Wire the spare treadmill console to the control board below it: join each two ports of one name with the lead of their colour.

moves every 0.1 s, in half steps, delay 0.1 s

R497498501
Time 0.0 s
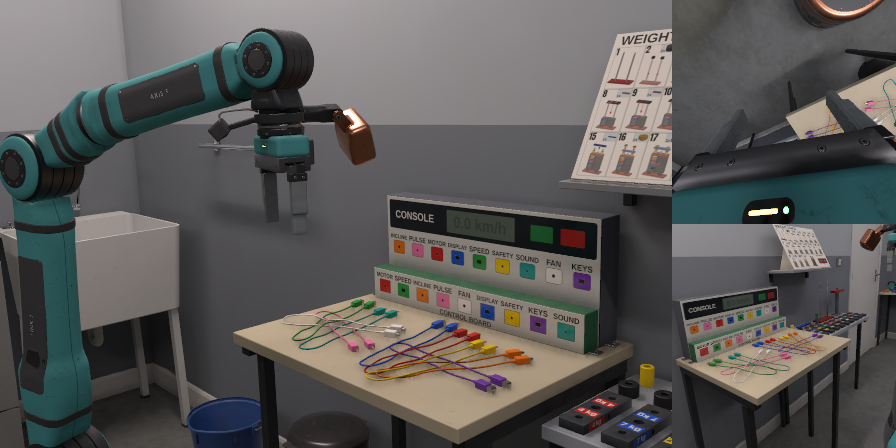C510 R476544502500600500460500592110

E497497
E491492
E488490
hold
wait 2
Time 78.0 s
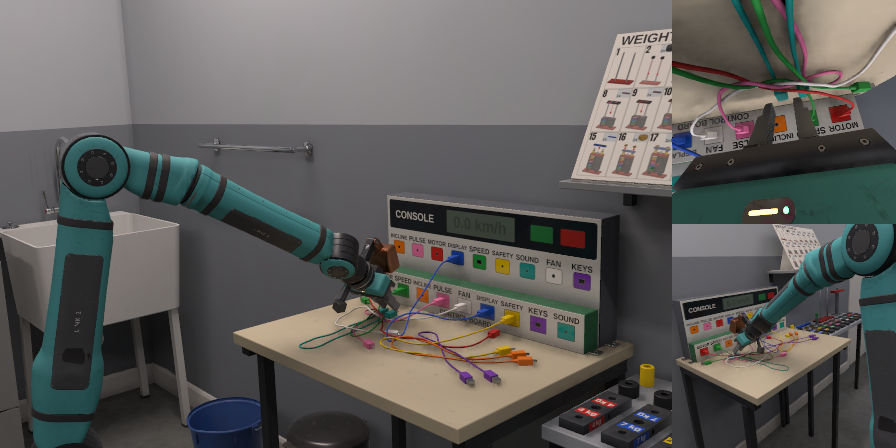C510 R524626665551568553428500569027

R500516500
R500518500499500501473
hold
hold
hold
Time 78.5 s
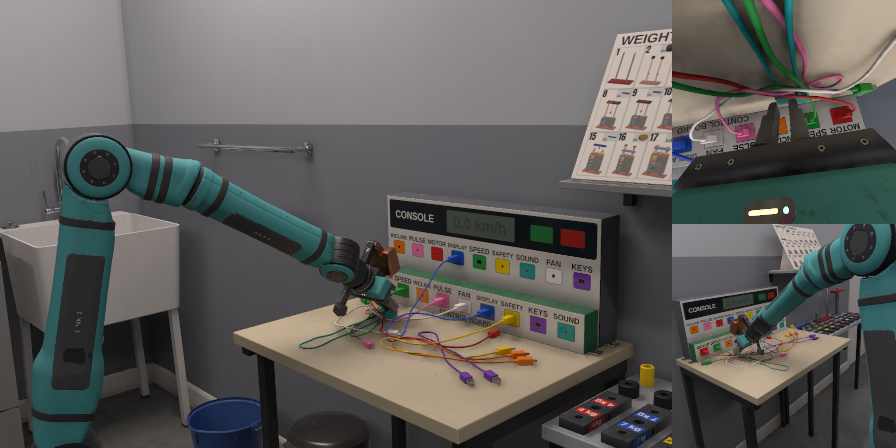C510 R524627665551566554428499569015

R499510499
R499496499
R499480499
R499464499
R497456500
hold
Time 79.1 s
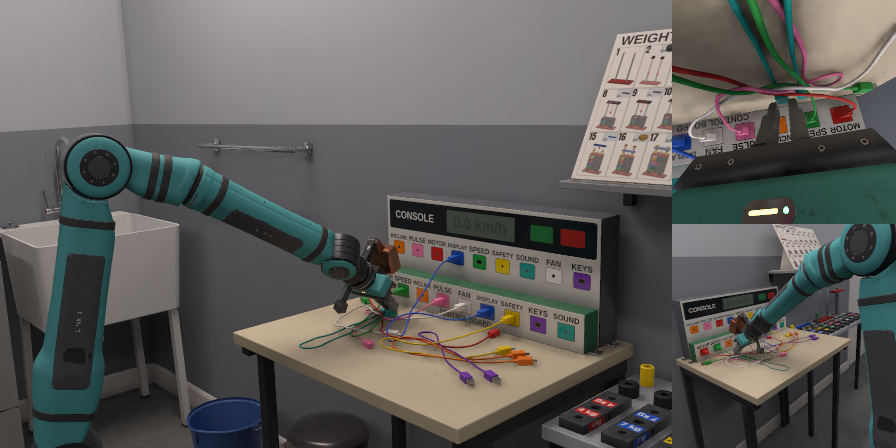C510 R525625666551568553428500569014

R499484499
hold
hold
hold
R504490493
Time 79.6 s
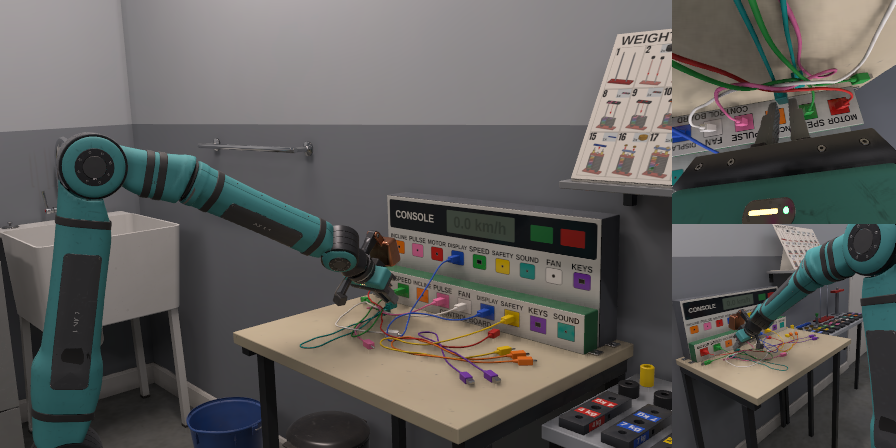C510 R525621665551568553428500569014

R512482483
R526466467
R539450451500502500500
R555432436
R565422424
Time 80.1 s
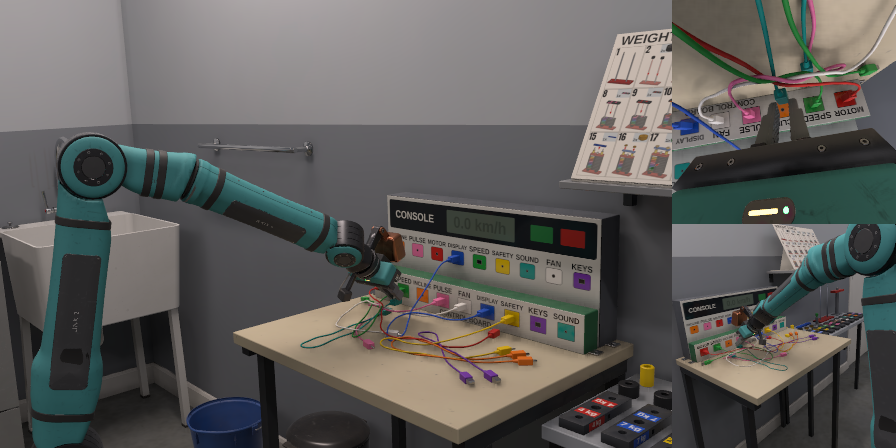C510 R528617661551568553428500569014

R574418415501504499500
R578418411
R580424408499506499500
R582432404
R586444399499504499500
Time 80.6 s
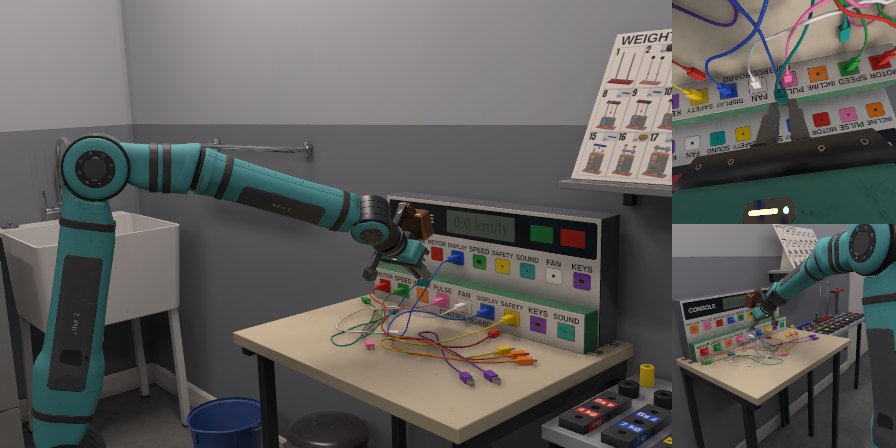C510 R544601644552567552429500571014

R588454396501504499500
R589468394501506499500
R589484394
R589504394499506499500
R587522395
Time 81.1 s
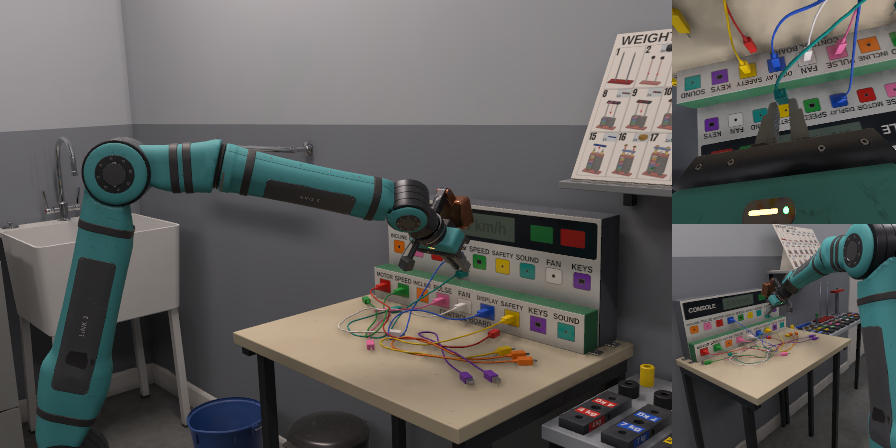C510 R563592622554567551432500573014

R585542399499504499500
R580556400500504500500
R579566404500506500500
R577570408
R577572419
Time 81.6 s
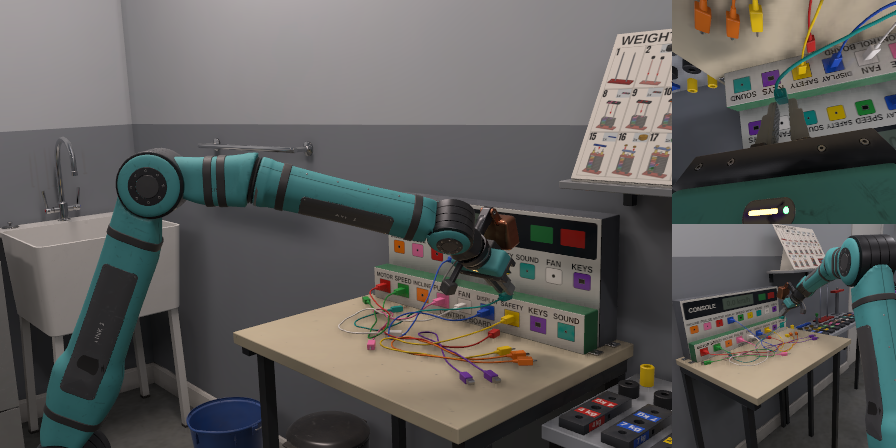C510 R581601600555567549434500575014

R575572432498504499500
R565570464
R556560493
R544544513
R533526523
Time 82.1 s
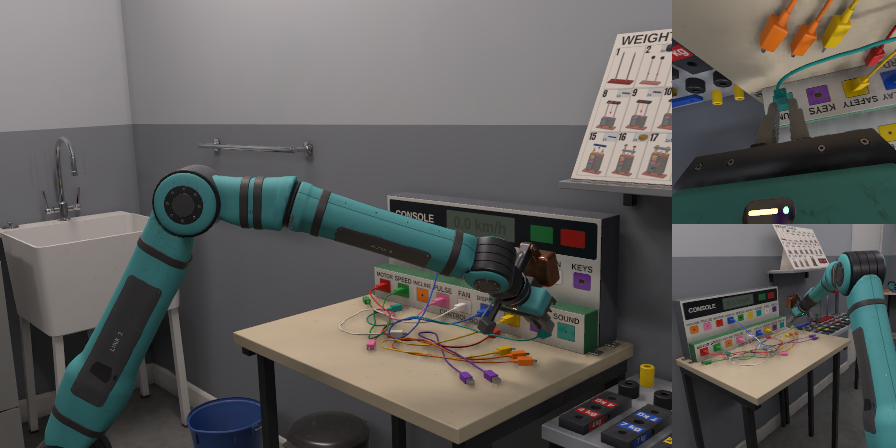C510 R596617589556567548436500577014

R523510519
R512502513501500498500
R506498508
hold
hold
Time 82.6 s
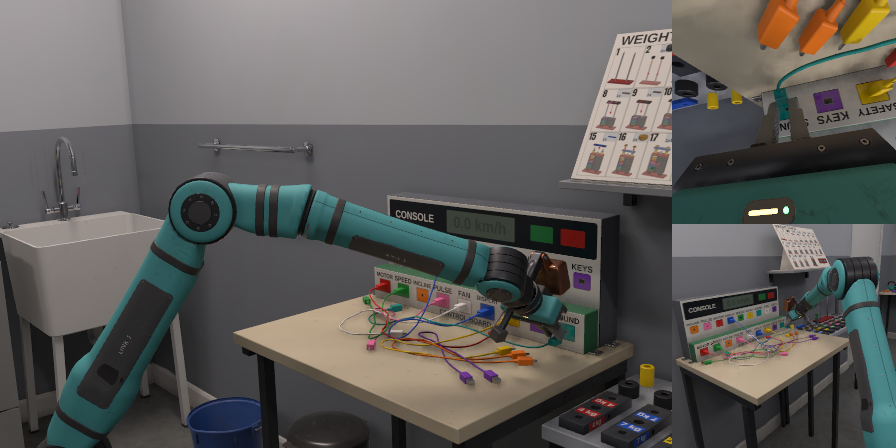C510 R602621592557567548436500577014

hold
hold
hold
hold
hold
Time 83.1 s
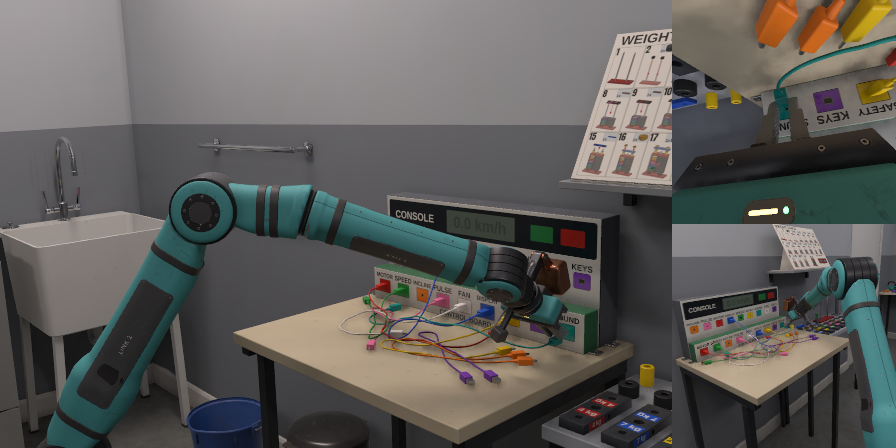C510 R602621592557567548436500577014

R503496505
R509496511
R512496513
R514498514
R514498514
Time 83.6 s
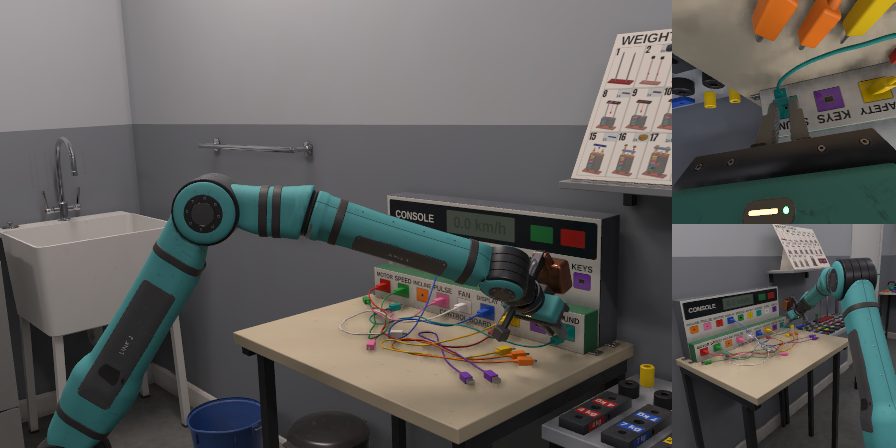C510 R603620593557567548436500577014

R519498518
R525500523504500495500
R529506527505500494500
R522510524
R497494500500500500500
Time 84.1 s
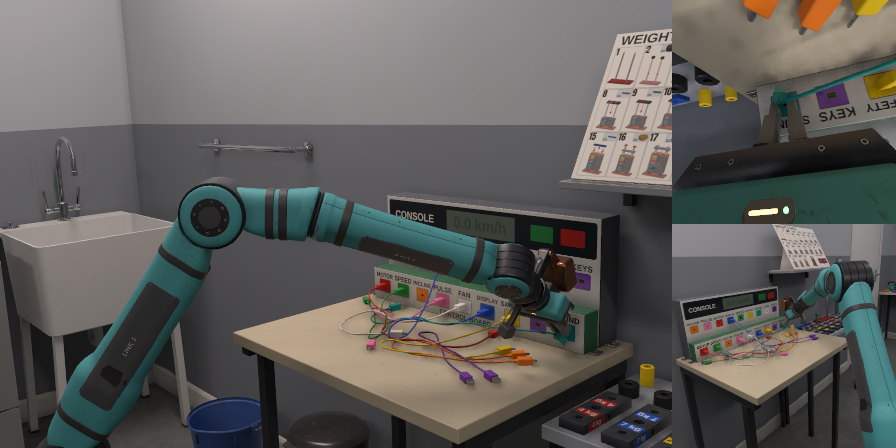C510 R607621596557567548435499576000

hold
hold
hold
hold
hold
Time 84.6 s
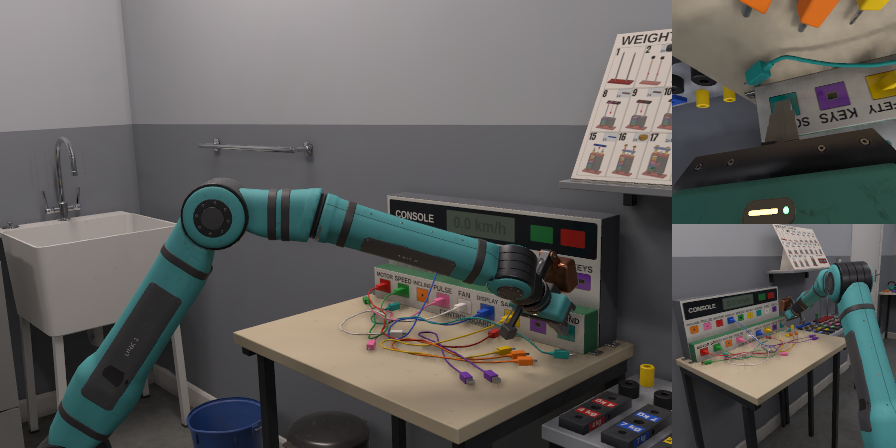C510 R607621596556567548435499576000

hold
hold
hold
hold
hold
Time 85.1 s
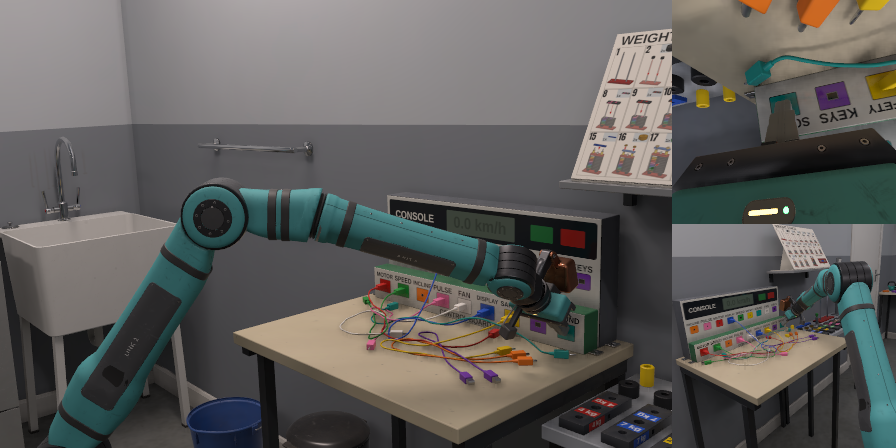C510 R607621596557567548435499576000

R493492496501502498527
R488490492501506498500
R488490487498520499500
R487490484498534499500
R489490484498548499500
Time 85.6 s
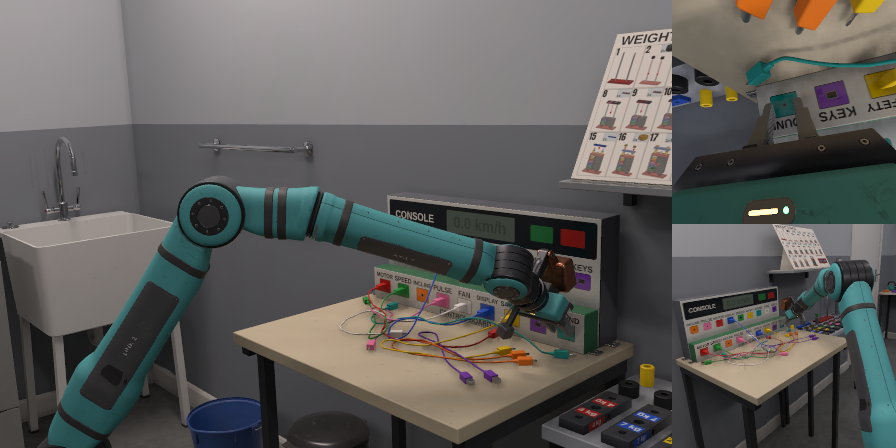C510 R606620595559566546439499579027

R488492482500556500500
R490492482500556500500
R490492484498552499500
R491492486498548499500
R491492489498544499500
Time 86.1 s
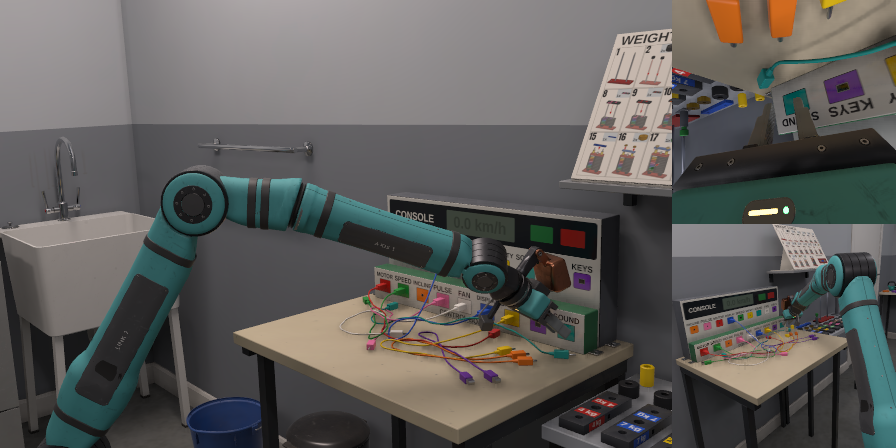C510 R604619591571567522471499596027

R490494490500540500500
R489496490500538498500
R489494491500538498500
R486494491498540500500
R488492490498538500500
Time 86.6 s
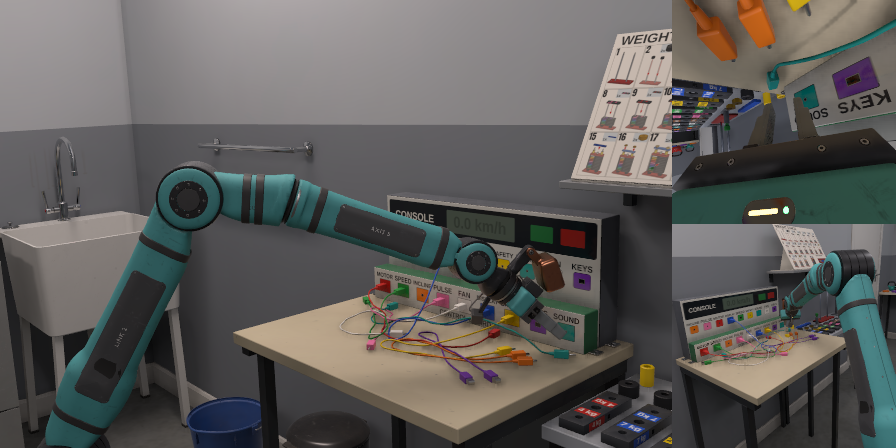C510 R602619589575567500500500600027

R487494491498536500500
R487494491500528498500
R487494494500520498500
hold
R494494499
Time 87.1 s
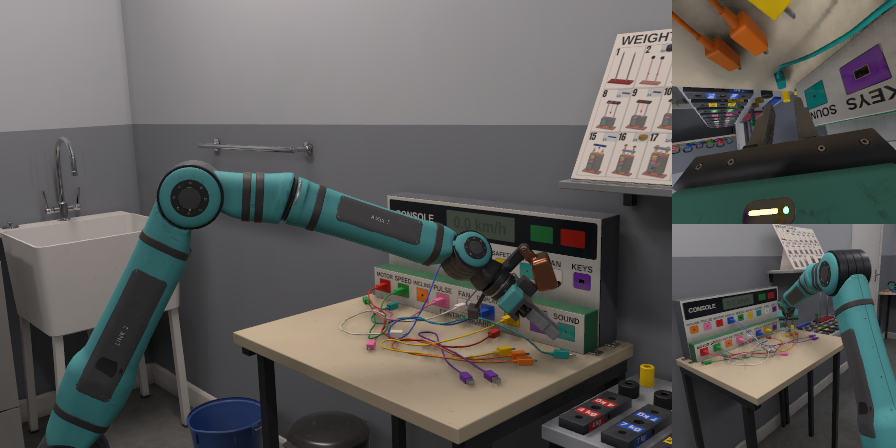C510 R600619587573566483523500597027

hold
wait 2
R502504501500502500500
R508514500
R516530500501506502500
R520542499501508504500
